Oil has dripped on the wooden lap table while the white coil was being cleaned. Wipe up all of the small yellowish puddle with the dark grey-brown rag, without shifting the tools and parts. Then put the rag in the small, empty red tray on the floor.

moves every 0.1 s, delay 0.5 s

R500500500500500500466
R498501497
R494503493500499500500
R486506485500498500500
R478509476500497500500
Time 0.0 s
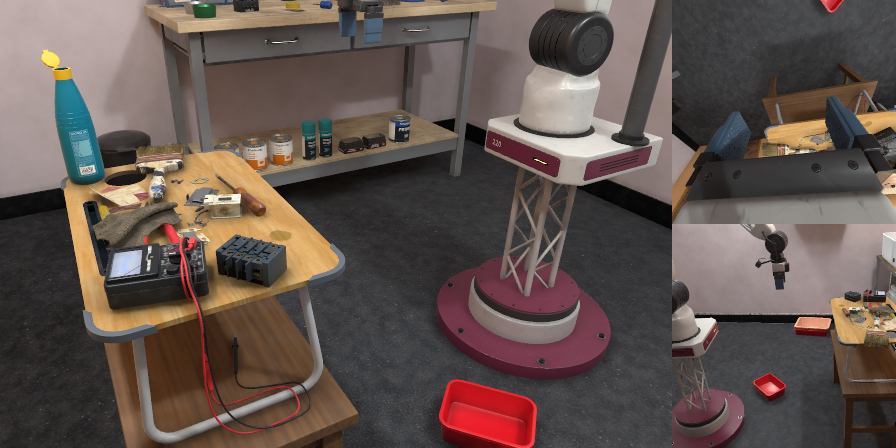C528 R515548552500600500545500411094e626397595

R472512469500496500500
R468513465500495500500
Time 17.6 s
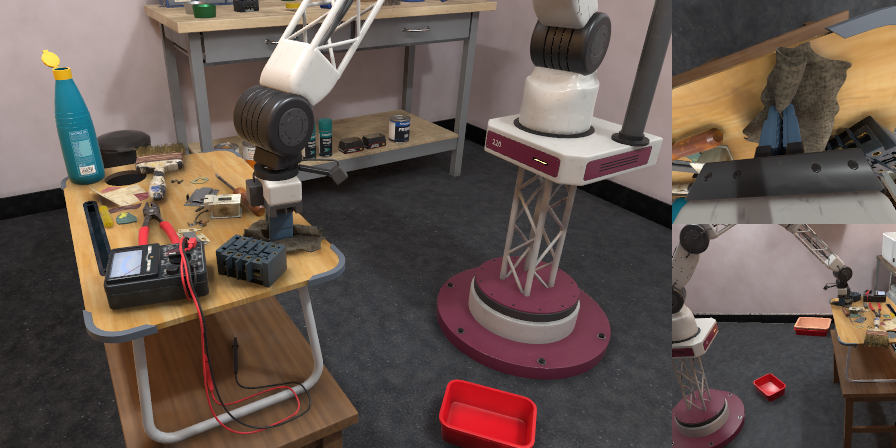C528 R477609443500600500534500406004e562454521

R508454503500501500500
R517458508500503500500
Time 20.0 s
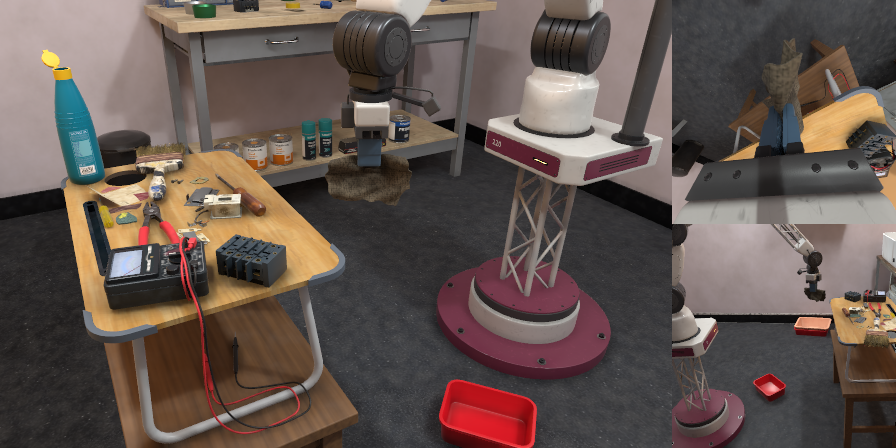C528 R515585463500600500500500400004e591423541

R528545510500503500500e494513483
R528545510500503500500
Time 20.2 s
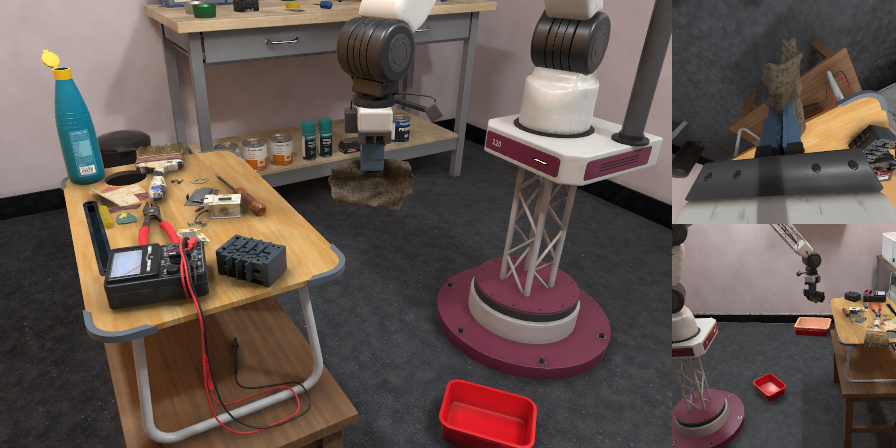C528 R517588464500600500499500400004e591424541

R528546510500504500500
R528545510500504500500
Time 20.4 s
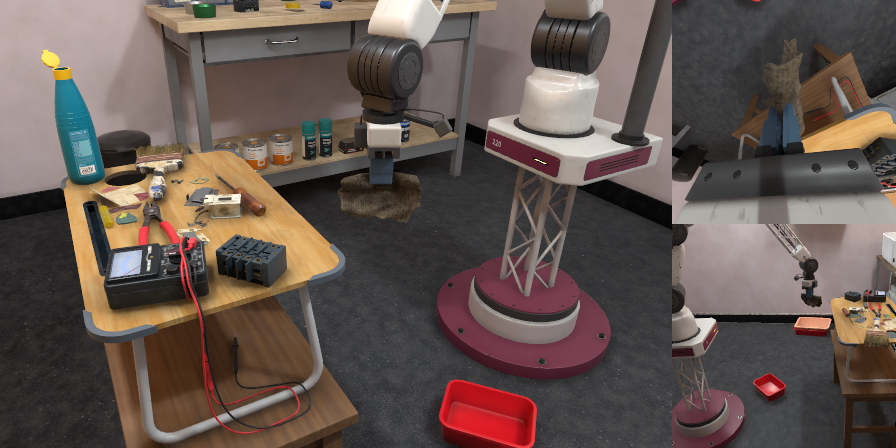C528 R522597465500600500497500400004e590426539

R529545510500504500500
R529545510499504500500
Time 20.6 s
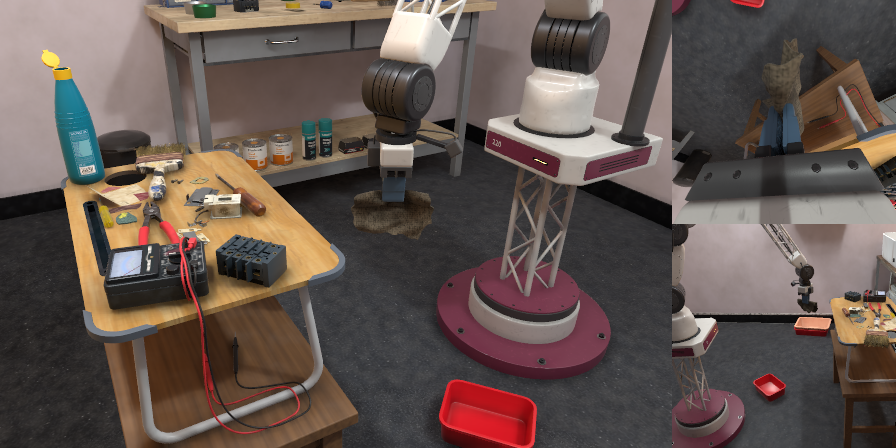C528 R528606467500600500494500400004e590429536

R529545510499504500500
R528545510500504500500
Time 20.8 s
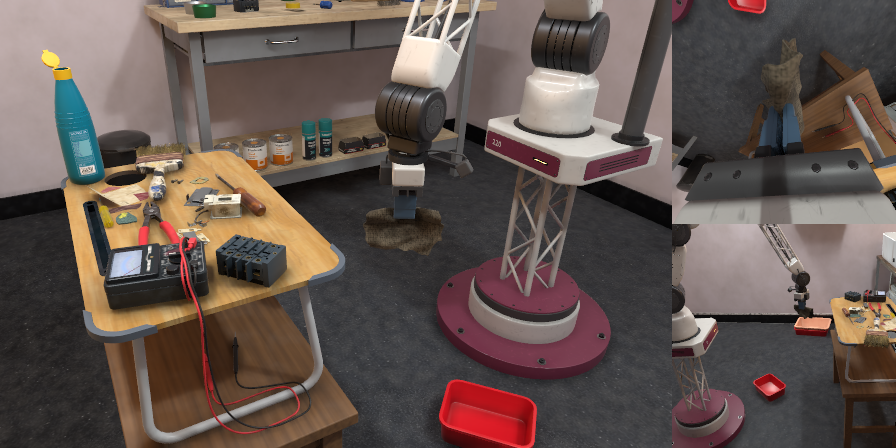C528 R534616469500600500492500400004e588432532

R528546510500504500500
R528545510500503500500
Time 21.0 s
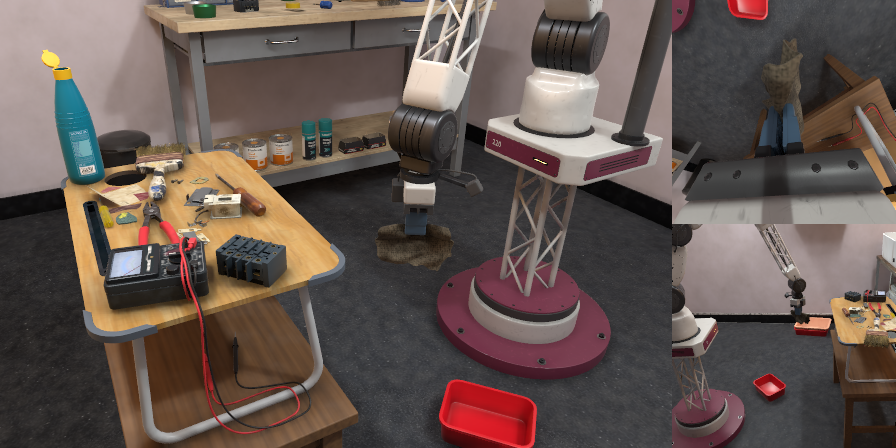C528 R540626471500600501489501401004e587436528

R529545509500503500500
R528545510500504500500
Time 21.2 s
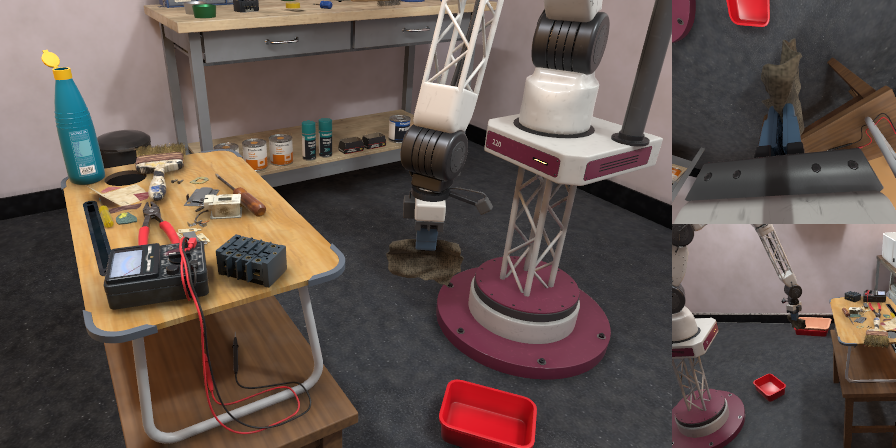C528 R546635473500600500486500401004e586441523

R528545510500504500500
R529545510499504500500
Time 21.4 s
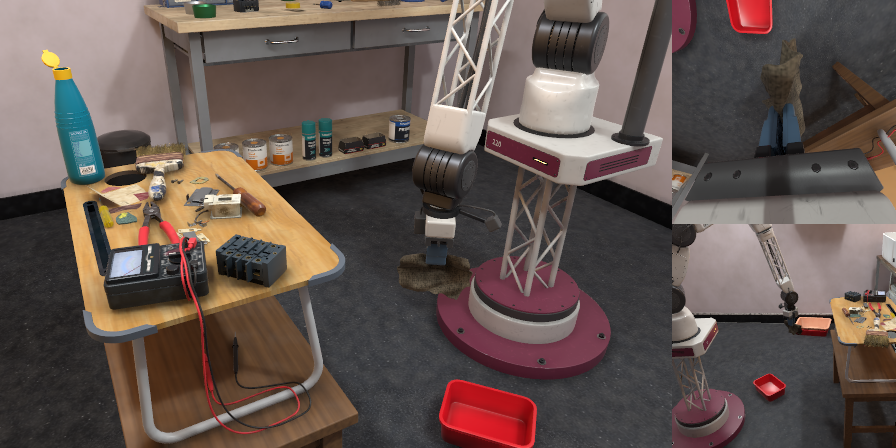C528 R552645475500600500483500402004e585447519

R528545510499504500500
R528545509500504500500
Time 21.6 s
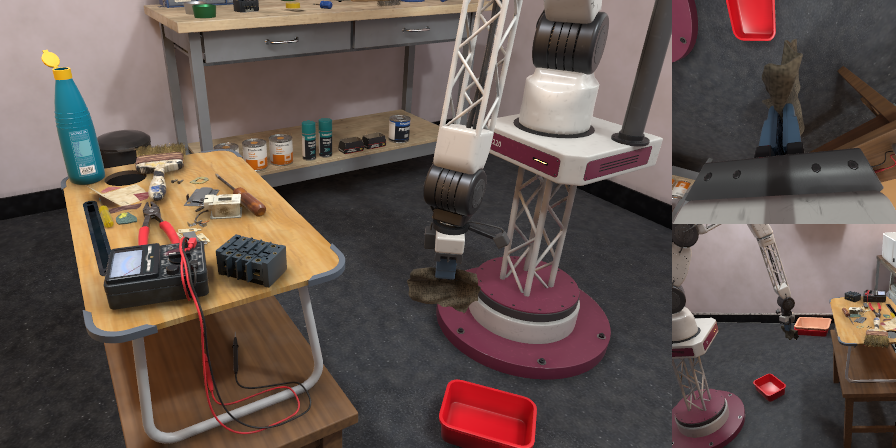C528 R558655477500600500481500402004e585453513

R528545509500504500500
R529545510500503500500
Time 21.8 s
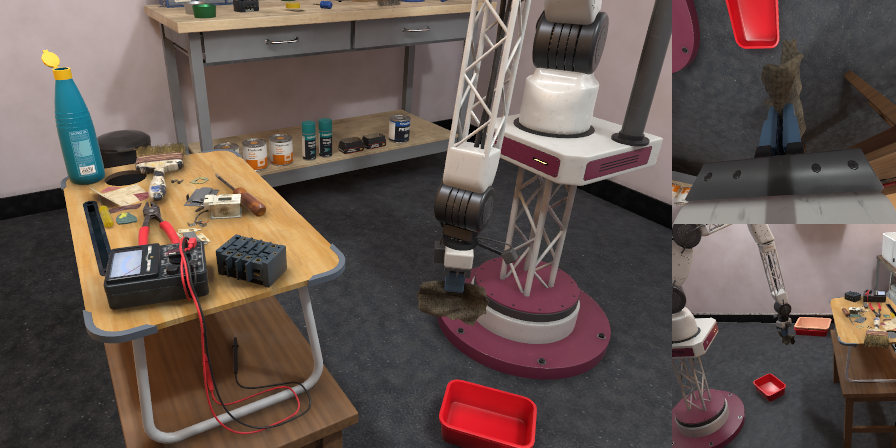C528 R564665479500600500478500403004e584461508

R528545510500503500500e509543479
R527545510499504500500e508544478
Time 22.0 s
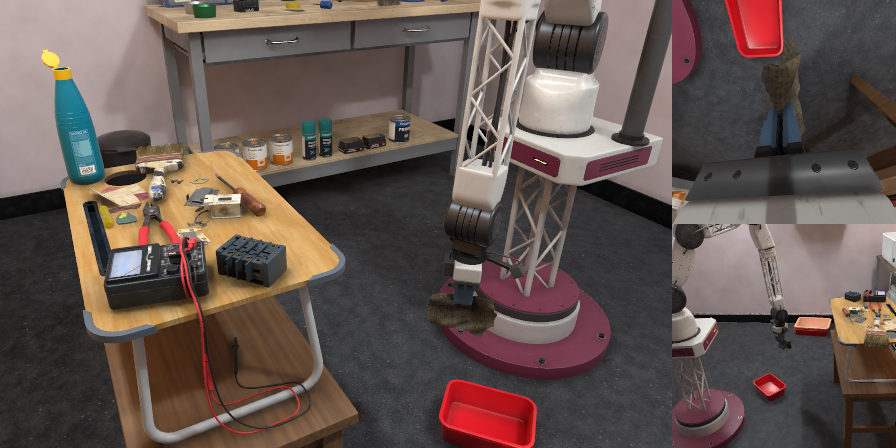C528 R571675482500600500475500403004e584468503

R527546509499505500500
R524547508500505500500
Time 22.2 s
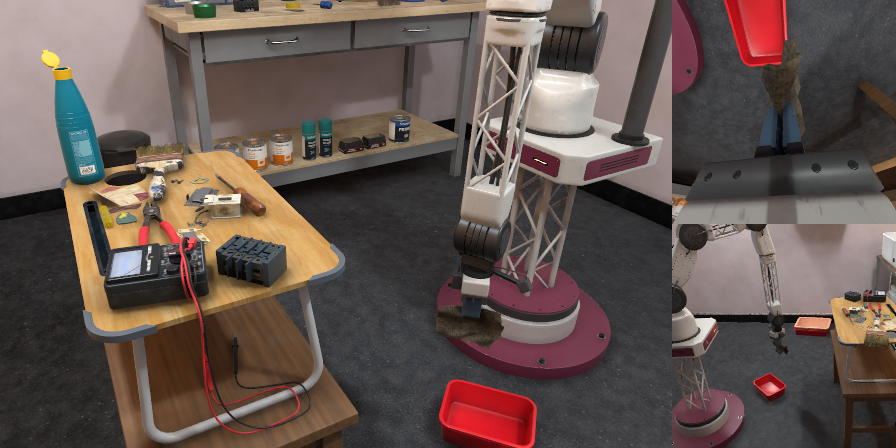C528 R577685483500600500472500404004e584477497

R520550507500504500500
R516551506
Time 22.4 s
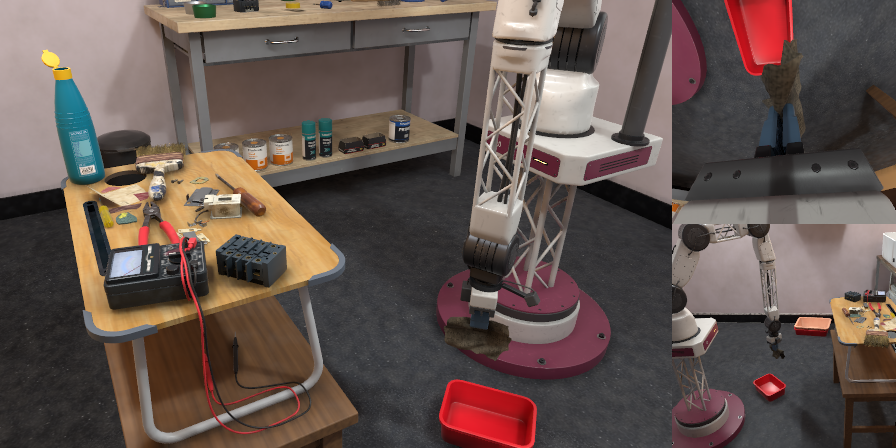C528 R583695485500600500470500405004e586486492

R512552505
R508553503
